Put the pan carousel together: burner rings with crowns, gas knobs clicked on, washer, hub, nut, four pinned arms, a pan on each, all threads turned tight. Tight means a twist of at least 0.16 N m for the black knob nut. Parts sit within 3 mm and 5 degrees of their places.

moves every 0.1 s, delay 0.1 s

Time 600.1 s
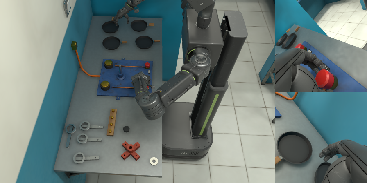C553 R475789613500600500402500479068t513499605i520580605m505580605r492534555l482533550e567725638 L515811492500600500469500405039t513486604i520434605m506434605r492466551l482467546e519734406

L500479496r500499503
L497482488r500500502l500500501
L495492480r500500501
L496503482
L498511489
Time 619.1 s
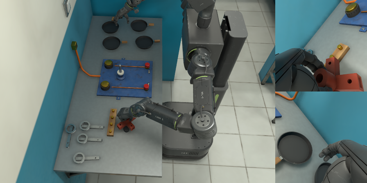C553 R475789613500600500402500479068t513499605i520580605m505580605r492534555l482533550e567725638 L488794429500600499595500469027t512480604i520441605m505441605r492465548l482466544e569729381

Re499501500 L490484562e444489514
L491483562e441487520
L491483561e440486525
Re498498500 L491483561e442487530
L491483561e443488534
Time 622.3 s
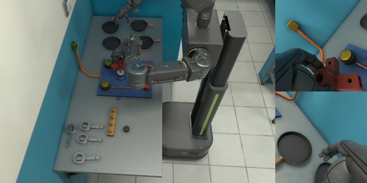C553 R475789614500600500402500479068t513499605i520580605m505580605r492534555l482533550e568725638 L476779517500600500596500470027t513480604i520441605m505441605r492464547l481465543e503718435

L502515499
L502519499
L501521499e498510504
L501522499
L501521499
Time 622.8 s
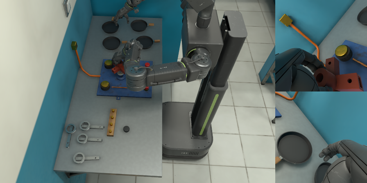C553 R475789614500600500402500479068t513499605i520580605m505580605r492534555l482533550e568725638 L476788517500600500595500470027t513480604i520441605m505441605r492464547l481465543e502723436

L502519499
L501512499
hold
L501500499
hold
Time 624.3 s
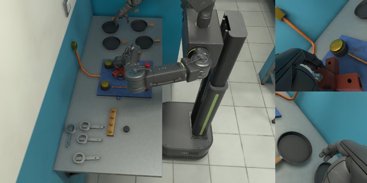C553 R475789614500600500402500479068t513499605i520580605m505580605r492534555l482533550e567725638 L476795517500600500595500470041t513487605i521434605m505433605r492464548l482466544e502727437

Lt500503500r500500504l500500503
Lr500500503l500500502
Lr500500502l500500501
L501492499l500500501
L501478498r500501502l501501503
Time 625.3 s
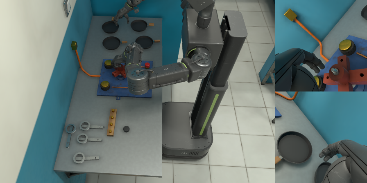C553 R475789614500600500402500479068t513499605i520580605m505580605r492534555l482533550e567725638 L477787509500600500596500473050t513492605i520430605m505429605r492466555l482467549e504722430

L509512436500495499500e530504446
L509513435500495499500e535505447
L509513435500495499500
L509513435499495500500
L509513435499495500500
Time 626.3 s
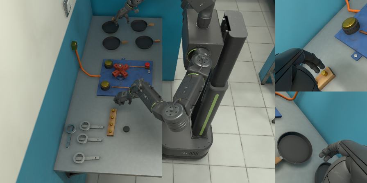C553 R475789613500600500402500479068t513499605i520580605m505580605r492534555l482533550e567725638 L484798451500600501599500487050t513492605i520430605m505429605r492466555l483467550e542727388

L509513435499495500500
L508512441500496500500
L507510450500496500500
L505507465
L503503482
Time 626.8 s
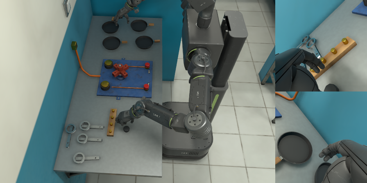C553 R475789613500600500402500479068t513499605i520580605m505580605r492534555l482533550e567725638 L487804425500600501600500494050t513492605i520430605m505429605r492466555l483467550e565730381

hold
hold
hold
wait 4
L501507501
L501515501499499500500
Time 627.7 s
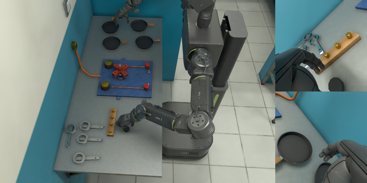C553 R475789613500600500402500479068t513499605i520580605m505580605r492534555l482533550e567725638 L487804422500600500600500494050t513492605i520430605m505429605r492466555l483467550e568730381

L501522501
L501523501
L501521500
L501516500
L501510500
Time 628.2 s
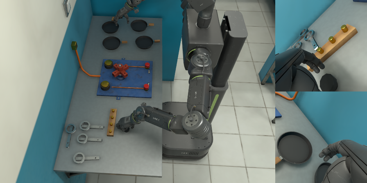C553 R475789613500600500402500479068t513499605i520580605m505580605r492534555l482533550e567725638 L487813423500600499600500495050t513492605i520430605m505429605r492466555l483467550e563731382

hold
hold
hold
Lt500497500i500503500m501503500
Lt500492500i500508500m501508500
Lt500488500i500512500m500512500
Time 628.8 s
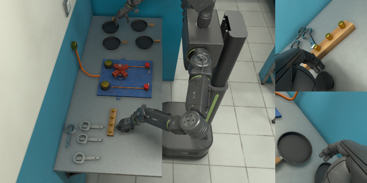C553 R475789613500600500402500479068t513499605i520580605m505580605r492534555l482533550e567725638 L488815423500600500600500495047t513491605i520431605m505431605r492466555l483467550e561731382

Lt500489500i500512500m500512500
Lt500491500i500506500m500505500
Lt500499500i500501500m500501500
Lt501493498i500502499m500503498l500500499
Lt501488496i499506498m500506497r500500498l500500498
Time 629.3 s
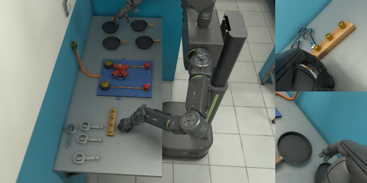C553 R475789613500600500402500479068t513499605i520580605m505580605r492534555l482533550e567725638 L487815423500600500600500495031t512484605i520441606m505439606r492466555l483467550e561731382

L501498500t501484496i499507498m500508497
L500487502t501485497r500500497l500500498
L497476507t501485497i499507498l500500498
L492473521r500500498
L486476536r500500498l501500498
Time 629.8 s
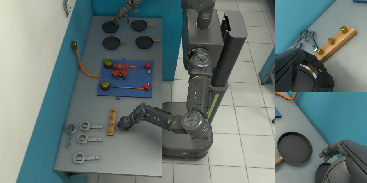C553 R475789613500600500402500479068t513499605i520580605m505580605r492534555l482533550e567725638 L487810424500600500600500495029t513482604i520442605m506440605r492466552l482467547e562731382

L482480549
L480480555i499507499r500500498l500500498
L482480558
L484480560r500500498l500500498
L487480561
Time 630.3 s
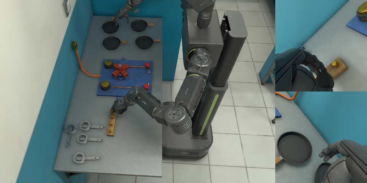C553 R475789613500600500402500479068t513499605i520580605m505580605r492534555l482533550e567725638 L478801447500600499600500495029t513482604i520441605m506440605r492466550l482467545e545730387

L489480561e448492533
L491479561r499499499l500499499
L493479561
L496479562
L498480562e459485549
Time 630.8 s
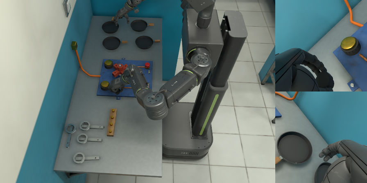C553 R475789613500600500402500479068t513499605i520580605m505580605r492534555l482533550e567725638 L473792474500600499600500495029t513482604i520441605m506440605r491466548l482466543e522727402

L500480562r500499499l500499499e462472555
L502479561e467460562
L505480561e474455566
L507480559e482458564
L507483550e490464558
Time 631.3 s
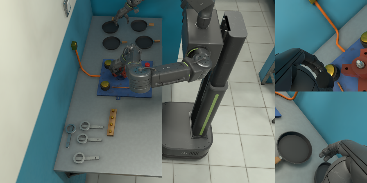C553 R475789614500600500402500479068t513499605i520580605m505580605r492534555l482533550e567725638 L474784502500600499600500495029t513482604i520441605m506440605r492465547l482465542e506714427

L507486539501500500500e495476545
L505491523e498487527
hold
hold
hold
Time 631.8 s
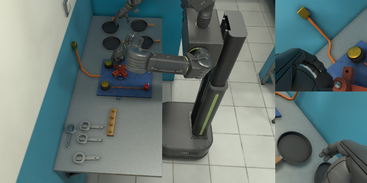C553 R475789614500600500402500479068t513499605i520580605m505580605r492534555l482533550e567725638 L475779516500600500600500495029t513482604i520441605m506440605r492465547l482465542e503704445

hold
hold
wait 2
L501500498
hold
L501499498
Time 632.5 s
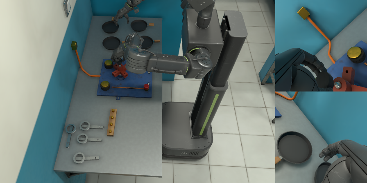C553 R475789614500600500402500479068t513499605i520580605m505580605r492534555l482533550e567725638 L475779516500600500600500495029t513482604i520441605m506440605r492465547l482465542e503704445

hold
hold
hold
L501504503
L502508506
L502510506
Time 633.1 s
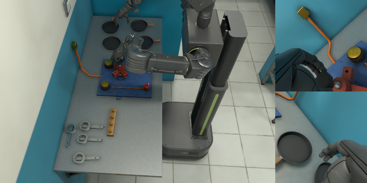C553 R475789614500600500402500479068t513499605i520580605m505580605r492534555l482533550e567725638 L475780516500600500600500495029t513482604i520441605m506440605r492465547l482465542e503704445

L502510503
L501509500
L501508499
hold
L501502499
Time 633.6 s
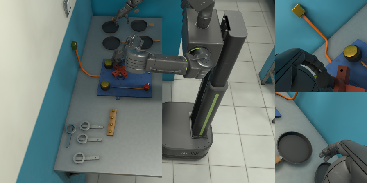C553 R475789614500600500402500479068t513499605i520580605m505580605r492534555l482533550e567725638 L476784518500600500600500495029t513482604i520441605m506440605r492465547l482465542e502707447

hold
hold
hold
L501499499500511500500
L501499499500523500500e504495484
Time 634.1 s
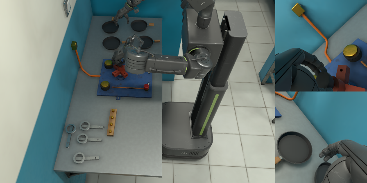C553 R475789614500600500402500479068t513499605i520580605m505580605r492534555l482533550e567725638 L476785518500600500600500495029t513482604i520442605m506440605r492465547l482465542e502708448

L502499499500537500500
L502499499500546500500
L502499498500551500500t501490498i500505499m500505499r500499500e508494474
L502500498500551500500t501488498i499506499m500506499
L502499498501545500500t500487497i499507498e506491490
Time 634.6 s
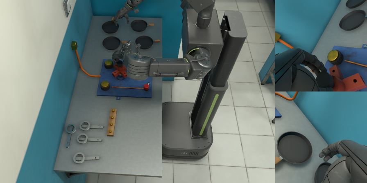C553 R475789613500600500402500479068t513499605i520580605m505580605r492534555l482533550e567725638 L476785518501600499578499437029t514482604i520442605m505440605r492464547l482465542e504706438

L501499499501537500500t500485497i499508498m499508498e503499492
L501499499501523500500
Lt500488497i499506498m500507498
L501499499t499490498i499505499m500505499
hold
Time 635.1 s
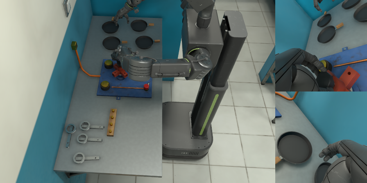C553 R475789613500600500402500479068t513499605i520580605m505580605r492534555l482533550e568725638 L476785517500600500546499411029t514482604i520442605m505440605r492464547l482465542e506705434

hold
Lt499492498i500504499m500504499
Lt500497500i500501500m500501500
Lt500501500i500499500m500499500
L501499499500497500500t500501500
L501500499498486499500t500502500i500498500m500498500
L501500499496473497500t500502500i500497500m500497500
L500500499493457494500t500503500i500496500m500496500
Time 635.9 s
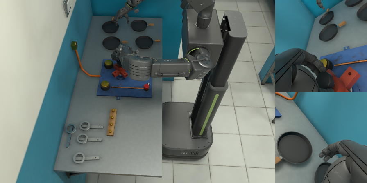C553 R475789613500600500402500479068t513499605i520580605m505580605r492534555l482533550e567725638 L476785517502600498554497416033t514485605i520439606m505438606r492464547l482465542e506704435

L499500500493446492500
L498500499494439491500i500498500r500500501l500500501e493498535
L498500499495437490500t499500500
L498500498497436489500i500499500r500502505l500502504e495500535
L500500497499436489500r500501503l501503504
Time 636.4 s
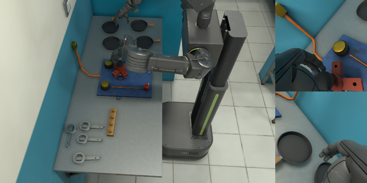C553 R475789614500600500402500479068t513499605i520580605m505580605r492534555l482533550e567725638 L475785517519598498597481486039t514487605i520436606m505435606r492464548l482465543e503704446

L501500496501436492500m501500500r500502504l501502505e497503527
L502500497501438496500r500502503l500500503e501494531
L502500497500445499500l500500502e503490531
L502499499500456500500r500500502e505487529
L502499499500472501500l500500501
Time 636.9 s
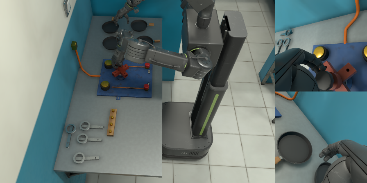C553 R475789614500600500402500479068t513499605i520580605m505580605r492534555l482533550e567725638 L475785517520596519568472568039t513487605i520435606m505435606r492467553l482467549e503703459

hold
L501499498r500499501
hold
Lr500500501
Lt500497500i500503500m500504500
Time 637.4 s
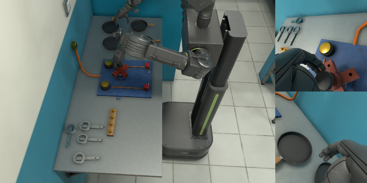C553 R475789613500600500402500479068t513499605i520580605m505580605r492534555l482533550e567725638 L475785517515596522555473579039t513487605i520435606m506435606r492466555l482467550e504700463

Lt500495500i500505500m500506500
Lt500495500i500505500
Lt500495500i500504500m500502500
Lt500496499m500504498
Lt500487497i499507498m500507497r500499498l501500499
Lt501479494i499511497m499511496r500500497l501500498
Lt502478494m499512496
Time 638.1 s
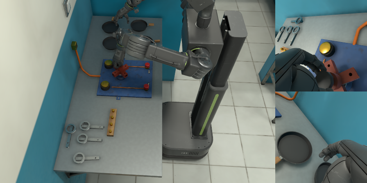C553 R475789614500600500402500479068t513499605i520580605m505580605r492534555l482533550e567725638 L475785517515596522555473579031t513482604i520439606m506439605r492466555l482467549e504700463

L501498499500502500500t502478494i499512497m499513496r500500498l501500498
L501498499500513500500r500500498l501500498
L500498499500528500500m500512496r500500498e501496493
L500498500500545500500r500500498l500500498
L500498501500556500500e497507474
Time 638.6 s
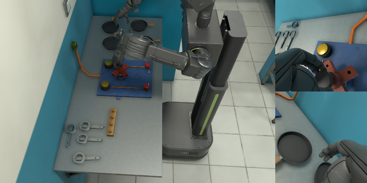C553 R475789614500600500402500479068t513499605i520580605m505580605r492534555l482533550e567725638 L476786517519596520566472570028t513481604i521441605m505440605r492466551l483467546e504700461

L500498501500563500500i498511497r500500498l500500498e494520464
L500498501500565500500
L501498501500565501500
L501498501500565501500t501480494m500510496r500499499l500499499
L502498501501565501500
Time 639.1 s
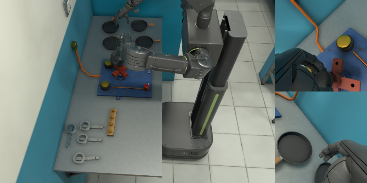C553 R475789613500600500402500479068t513499605i520580605m505580605r492534555l482533550e567725638 L476786517528596496595471488028t514481604i520441605m505441605r492467549l483467544e502706448

L502498501501566500500t500481495i499510498m500509497
L502498500501566500500r499499499l500499499e498520488
L502498500501566500500
L503498500501566501500
L503498500501566500500t499483495i499510498r500499499l500499500
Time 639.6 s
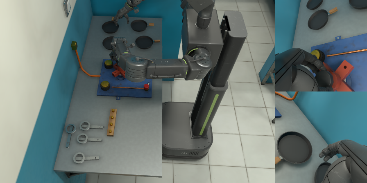C553 R475789614500600500402500479068t513499605i520580605m505580605r492534555l482533550e568725638 L476786517512596474540471413028t514481604i520440605m505441606r492465548l482466543e502714440

L503499499501566500500t499484496i499509498m500508497e495523512
L503499499500566500500e495516519
L503498499500566500500e495506526
L503498498500566499500t499483496m499509497e496492532
L503499498500566499500e498483535
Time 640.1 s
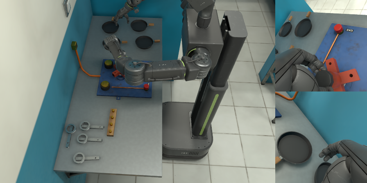C553 R475789614500600500402500479068t513499605i520580605m505580605r492534555l482533550e567725638 L476786517484596476448472420028t514481604i520440605m506440606r492464547l482465543e500722445

L503498498500565499500e500475539
L502498498500557500500e502475535
L502498498499547500500
L502498498499529500500t498484496m500508497e501493518
hold
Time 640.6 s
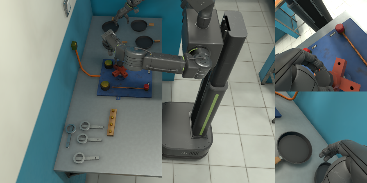C553 R475789614500600500402500479068t513499605i520580605m505580605r492534555l482533550e567725638 L476786517472596498404472493028t514481604i520440605m505440606r492464547l482465543e500714458

hold
Lt498486496
hold
Lt498489497i499507498m500506498
Lt499496500i500502500m500502500
L502498500500498500500t500501500i500499500m500499500
L502498500500487500500t500501500i500499500m500499500
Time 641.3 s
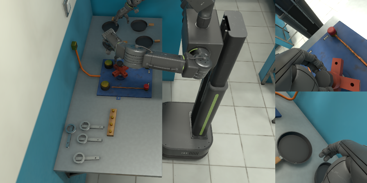C553 R475789614500600500402500479068t513499605i520580605m505580605r492534555l482533550e568725638 L476786517472596501404472504029t514481604i520440605m505440606r492464547l482465543e500713460

L501499500500472500500t500501500i500498500m500498500
L501499500499456500500t500502500i500498500m500498500e501495489
L501499500500444500500t500504500i499496500m500496499r500501501l500501501
L500499500500438500500t499503500i499497500m500497499r500502503l500500502e501500475
L500499500501435500500i499499500r500501505l500501503
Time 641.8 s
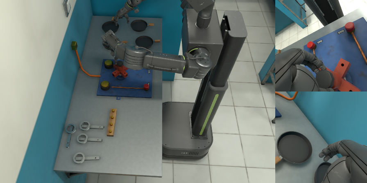C553 R475789614500600500402500479068t513499605i520580605m505580605r492534555l482533550e568725638 L476786517474596488413472460036t514485605i521436606m505436606r492464547l482465543e500711456

L499499500501435500500r500501504l501502504
L499499500501435500500l501502504
L499499500501435500500r500500502l500500503e509469497
L500499499501435500500r500500502l500500502e509470501
L499499499501434500500e508476502
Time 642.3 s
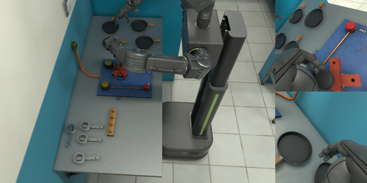C553 R475789613500600500402500479068t513499605i520580605m505580605r492534555l482533550e567725638 L475786517496596472487471405039t513487605i520435606m505434605r492466552l482467548e503705448

L500499498501434500500r500500502e505487501
L499499498501435500500r500500502l500500501e501497500
L499499498501435500500e498504503
L499499498501434501500e496509504
L500499498500434501500e494515506
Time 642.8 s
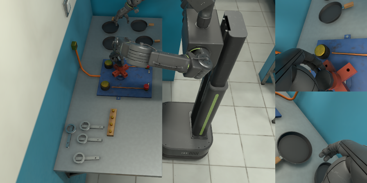C553 R475789614500600500402500479068t513499605i520580605m505580605r492534555l482533550e567725638 L476786517522596481573471438039t513487605i520435606m505434605r492466555l482467550e505699448

L500499497500434501500e493518509
L500499497500434501500
L501500497500434501500
L503500497500436500500e499499530
L503500498500443500500e502492531
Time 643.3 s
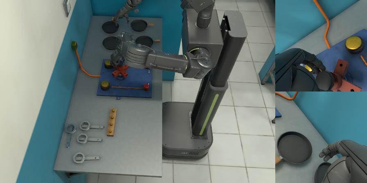C553 R475789614500600500402500479068t513499605i520580605m505580605r492534555l482533550e567725638 L475785517526596509591472530039t513487605i520435606m505434605r492466556l482467550e502704453

L503499498499454500500
L502499498499471500500
hold
hold
hold
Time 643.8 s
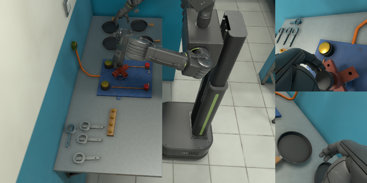C553 R475789614500600500402500479068t513499605i520580605m505580605r492534555l482533550e567725638 L476785517516596522557473578039t513487605i520435606m505434605r492466556l482467550e503702461

hold
Lt500497500i500503500m500503500
Lt500495500i500506500m500505500
Lt500495500m500505500
Lt500495500i500502500m500505500
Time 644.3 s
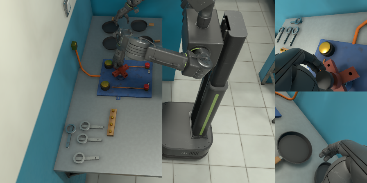C553 R475789614500600500402500479068t513499605i520580605m505580605r492534555l482533550e567725638 L476785517516596522556473578033t513484605i520438606m505437605r492466556l482467550e503702461

Lt500495499i500504499m500502499
Lt501486497i499508498m500506498r500500498l501500498
Lt502478493i499512497m499509496
Lm499510496r500500497
L501499499500502500500t502478494i499513497m499512497l500500498
L500498499500513500500r500500498
L500498499500528500500t502479494m500511497r500500498l500500498
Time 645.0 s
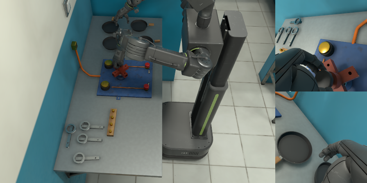C553 R475789614500600500402500479068t513499605i520580605m505580605r492534555l482533550e567725638 L476786517517596521558473577028t513481604i520440605m505440605r492466553l482467547e503703461

L500498500501544500500r500500498l500500498e501496485
L500498501501556500500
L500498501501562500500t501480494i498512497r500500498l500499498e498509470
L500498501500565501500
L501498501500565501500i499511498m500509497r500500498l500499498
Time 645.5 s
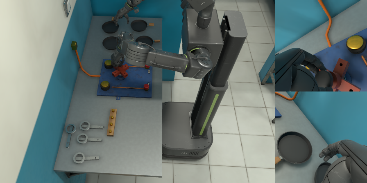C553 R475789614500600500402500479068t513499605i520580605m505580605r492534555l482533550e567725638 L476786517528596504594471516028t513481604i520440605m505440605r492466550l482466545e503703454

L501498501500565501500r500499498
L502498501501565500500t501481495l500499499e500513479
L502498501501566500500
L502498501501566500500t500483496i499510497m500508497r500499499
L502498501501566501500t500485496i499509497m500507497
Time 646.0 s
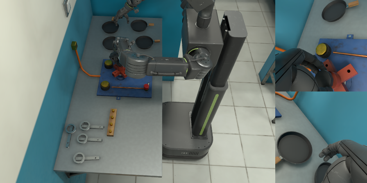C553 R475789614500600500402500479068t513499605i520580605m505580605r492534555l482533550e567725638 L476786517519596479564471429028t513481604i520440606m505440605r492465548l482465543e502709443

L503499500501565501500t500486497i499508498m500506498
L503498500501565500500r499499500e496525504
L503498499500566500500t500480495i498510498m500508497
L503498499500566500500t501479494i498512497m500509496e495516519
L504499499500566500500t500480494e495509525
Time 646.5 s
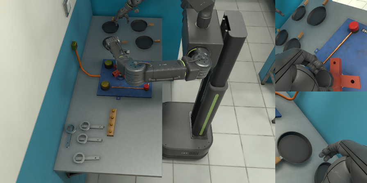C553 R475789614500600500402500479068t513499605i520580605m505580605r492534555l482533550e568725638 L476786517492596472474471408028t514481604i520440605m505440605r491464547l482465543e501720442

L504499498500566499500t500481495i499512497m500509497e496494531
L503498498500566499500t499482495i499511497e498483535
L503498498500565499500t500481494i499511497e500475539
L502498498500557499500e502478534
L502498498500546500500e502484527
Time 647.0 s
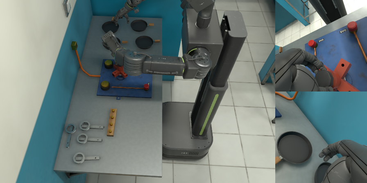C553 R475789614500600500402500479068t513499605i520580605m505580605r492534555l482533550e567725638 L476786517473596492408472472027t514481604i520441605m505441605r491464547l482465543e500717454

L502498498499529500500
L502498498499514500500t499479494i498513497m500510496
hold
hold
hold
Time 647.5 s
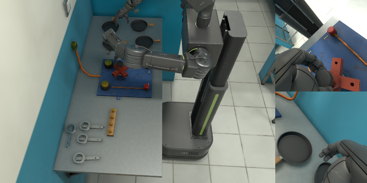C553 R475789614500600500402500479068t513499605i520580605m505580605r492534555l482533550e567725638 L476786517472596501404472504027t513480604i520440605m506441605r491464547l482465543e500713460

Lt500489498i499506499m500505499
L502498499500498500500t501500500i500499500m500500501
L502498500500486500500t500501500m500499500e500498500
L501498500500472500500t500501500i500499500m500499500
L501499500500456500500t500501500i500498500m500498499e501494489
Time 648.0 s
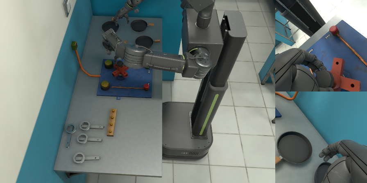C553 R475789614500600500402500479068t513499605i520580605m505580605r492534555l482533550e568725638 L476786517472596498404472495032t513483604i520438606m506439606r491464547l482465543e500713460

L501499500500444500500t501502500i500498500m500498499
L500499500501438500500t501503499i500496499m500496499e500503474
L500499500501435500500t501503500i500497500m500497500
L499499500501435500500t500502500i500499500r500500501l500501502
L499499500501435500500t499501500r501503503e507476489
